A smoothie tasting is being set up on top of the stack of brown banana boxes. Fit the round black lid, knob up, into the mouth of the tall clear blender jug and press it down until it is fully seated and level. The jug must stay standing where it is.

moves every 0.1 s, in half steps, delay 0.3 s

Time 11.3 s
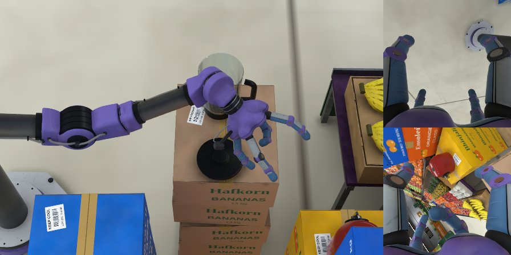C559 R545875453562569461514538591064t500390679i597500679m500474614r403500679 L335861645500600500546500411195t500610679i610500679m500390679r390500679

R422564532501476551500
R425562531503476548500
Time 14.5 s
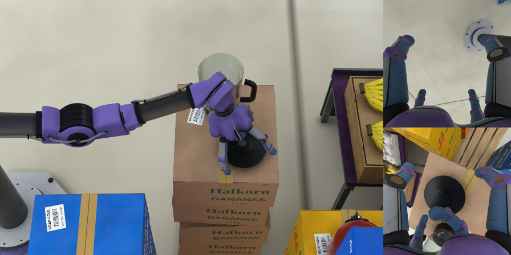C559 R526903474529595491410530530064t500390679i597500679m500474614r403500679 L335861645500600500546500411195t500610679i610500679m500390679r390500679

R508500502499490497500
R504500500501496498500
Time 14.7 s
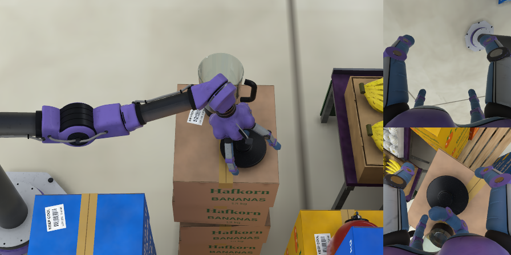C559 R528903474530595493407531519064t500390679i597500679m500474614r403500679 L335861645500600500546500411195t500610679i610500679m500390679r390500679

hold
hold
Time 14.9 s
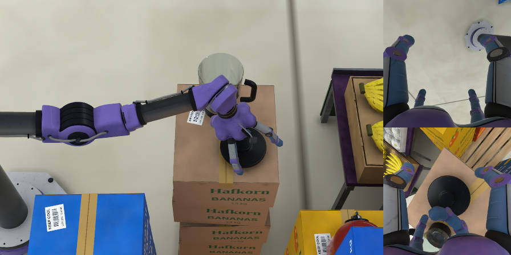C559 R529903475532595495406532514064t500390679i597500679m500474614r403500679 L335861645500600500546500411195t500610679i610500679m500390679r390500679

hold
R499516506
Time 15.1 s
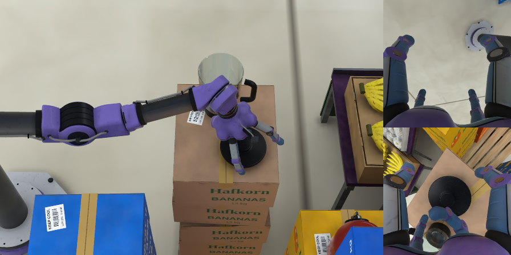C559 R529903475532595495406532513064t500390679i597500679m500474614r403500679 L335861645500600500546500411195t500610679i610500679m500390679r390500679

R499532511
R497546517
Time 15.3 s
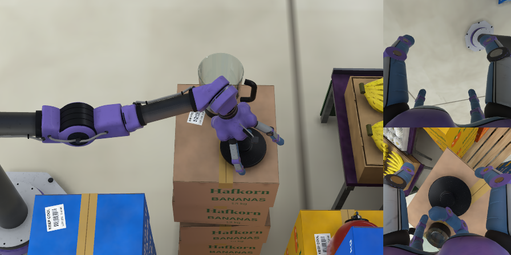C559 R529903475532595496406532513064t500390679i597500679m500474614r403500679 L335861645500600500546500411195t500610679i610500679m500390679r390500679

R496548516
R496540511
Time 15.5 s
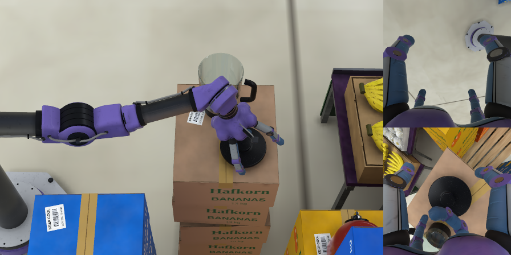C559 R529905475532595496406532513064t500390679i597500679m500474614r403500679 L335861645500600500546500411195t500610679i610500679m500390679r390500679

R498524508
R500512504
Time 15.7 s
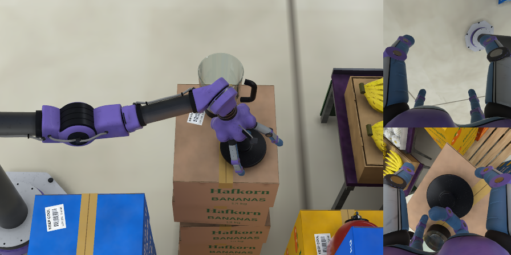C559 R529910477532595496406532513064t500390679i597500679m500474614r403500679 L335861645500600500546500411195t500610679i610500679m500390679r390500679

hold
hold
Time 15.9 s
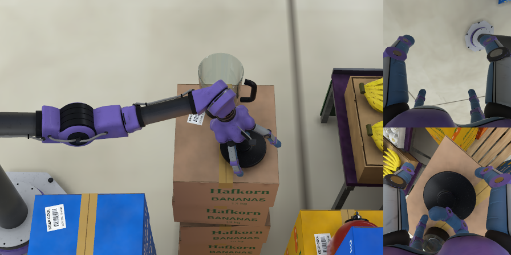C559 R528914478532595495406532513064t500390679i597500679m500474614r403500679 L335861645500600500546500411195t500610679i610500679m500390679r390500679

hold
Ri486500502r514500502
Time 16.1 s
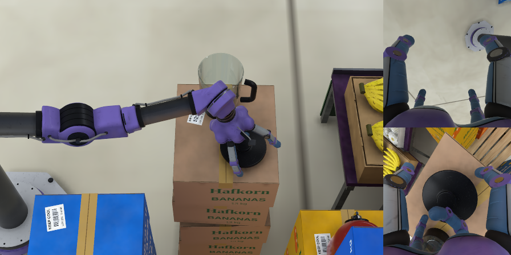C559 R528915479532595495406532513064t500390679i597500679m500474614r403500679 L335861645500600500546500411195t500610679i610500679m500390679r390500679

hold
Ri486500502r514500502
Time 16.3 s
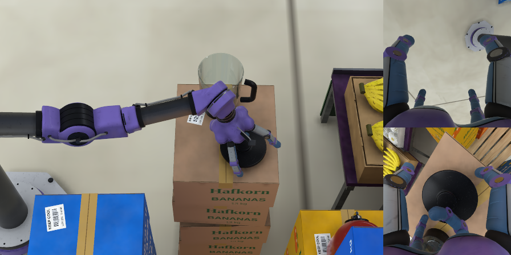C559 R528915479532595496406532513064t500390679i597500679m500474614r403500679 L335861645500600500546500411195t500610679i610500679m500390679r390500679

Ri486500501r514500501
Ri486500501r514500501
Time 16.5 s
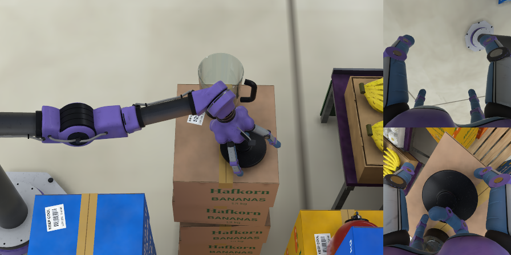C559 R528915479532595496406532513064t500390679i588500680m500474614r412500680 L335861645500600500546500411195t500610679i610500679m500390679r390500679

Ri487500500r513500500
Ri487500500r513500500
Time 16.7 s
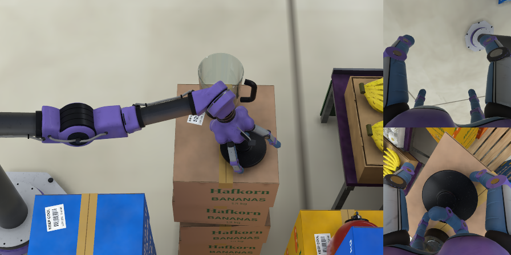C559 R528915479532595496406532513064t500390679i582500681m500474614r419500681 L335861645500600500546500411195t500610679i610500679m500390679r390500679

Ri487500500r513500500
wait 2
R501488494
R503472486
R507452476499502502500
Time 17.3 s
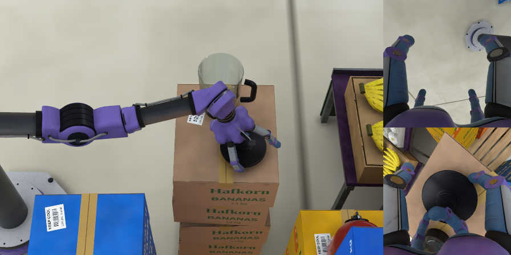C559 R528915479532595496406532513064t500390679i580500681m500474614r420500681 L335861645500600500546500411195t500610679i610500679m500390679r390500679

R509434473498504503500
R509412475499504502500
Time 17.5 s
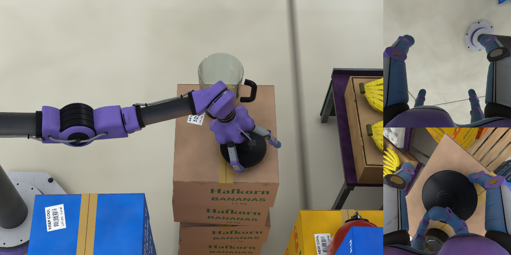C559 R529912477532595495406532513064t500390679i580500681m500474614r420500681 L335861645500600500546500411195t500610679i610500679m500390679r390500679

R507396483499504502500
R503388495499504502500
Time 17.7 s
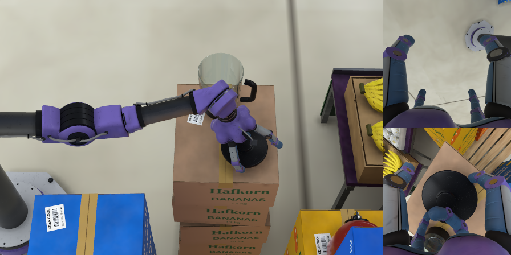C559 R530906474531595494406532514064t500390679i580500681m500474614r420500681 L335861645500600500546500411195t500610679i610500679m500390679r390500679

R499386506500504500500
R494388515
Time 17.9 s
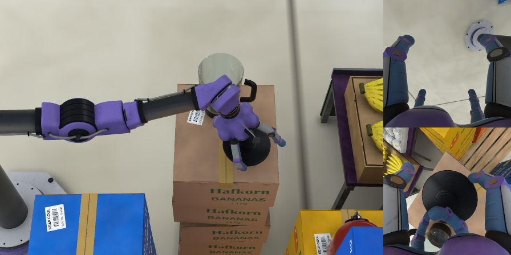C559 R530896472531595494406531516064t500390679i580500681m500474614r420500681 L335861645500600500546500411195t500610679i610500679m500390679r390500679

R493390521500502500500
R487392534503502499500
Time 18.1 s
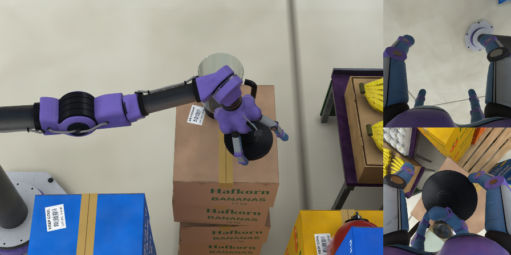C559 R530884473531595494407531517064t500390679i580500681m500474614r420500681 L335861645500600500546500411195t500610679i610500679m500390679r390500679

R480400546
R475422564501500498500
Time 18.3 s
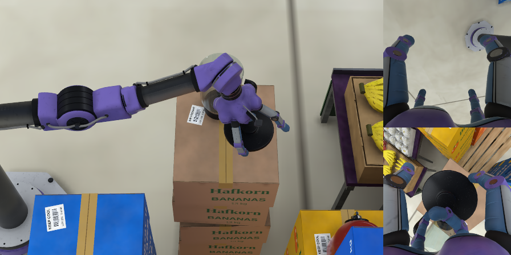C559 R530872475531595494407532518064t500390679i580500681m500474614r420500681 L335861645500600500546500411195t500610679i610500679m500390679r390500679

R468446585500498500500
R461472597500496500500
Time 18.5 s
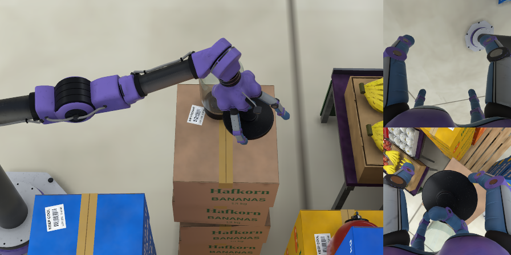C559 R528861479532595495407532519064t500390679i580500681m500474614r420500681 L335861645500600500546500411195t500610679i610500679m500390679r390500679

R458488602500496500500
R455502599499496502500
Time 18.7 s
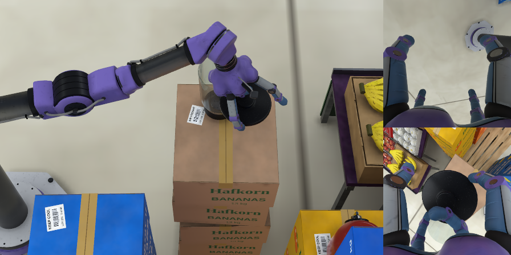C559 R525855488532595495407533518064t500390679i580500681m500474614r420500681 L335861645500600500546500411195t500610679i610500679m500390679r390500679

R454506593499496502500
R458508577499496502500
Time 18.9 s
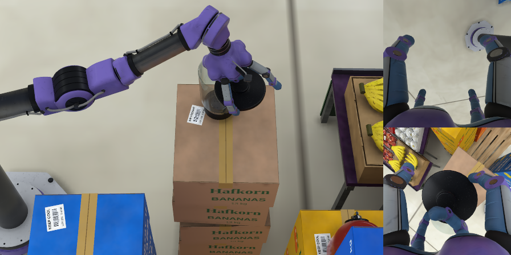C559 R521853498533594495407533517064t500390679i580500681m500474614r420500681 L335861645500600500546500411195t500610679i610500679m500390679r390500679

R464508563499496502500
R476506542
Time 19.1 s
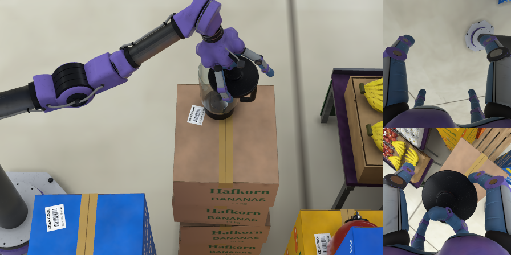C559 R516854508533594495407533515064t500390679i580500681m500474614r420500681 L335861645500600500546500411195t500610679i610500679m500390679r390500679

R483504525
R491502511
